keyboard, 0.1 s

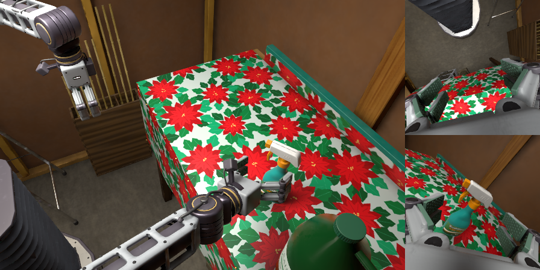R 167 626 433, 68 28 68, 73 -30 -61, 112. L -321 584 636, 0 100 0, -44 0 90, 112. Camera 817, 1 75 66, 100 -1 0

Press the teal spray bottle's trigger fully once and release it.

R> d1 w1
